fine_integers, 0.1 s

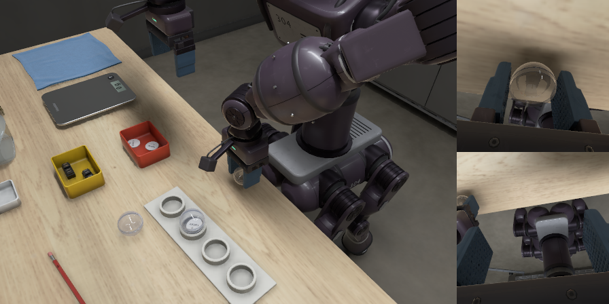R 595 34 234, 0 0 -100, 0 -100 0, 94. L 545 219 28, 0 1 -100, 0 -100 -1, 43. Camera 902 692 628, -41 -61 -67, -83 56 -1
59483,3430,23386,31415,6,-13,9400,54504,21925,2752,-31322,78,-5,4316

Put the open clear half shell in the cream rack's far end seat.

59465,3454,23407,31415,6,-8,9400,54505,21924,4852,-31322,80,-11,4200
